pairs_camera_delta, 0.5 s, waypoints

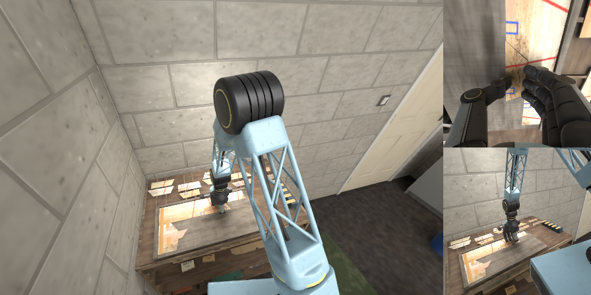R -13 329 937, -2 73 68, -24 -67 71, 21, tips 0 -23 176, 30 21 178, 0 21 178, -30 21 178. Base. Camera 886, 0 -79 -61

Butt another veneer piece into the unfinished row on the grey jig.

position x=+0 y=-3 z=+3 grip=+4 thumb thumb_x=+0 thumb_y=-2 thumb_z=+0 index index_x=+0 index_y=+1 index_z=+0 middle middle_x=+0 middle_y=+2 middle_z=+0 ring ring_x=+0 ring_y=+1 ring_z=+0 | base forward=+0 left=+0 turn_left=+0.0
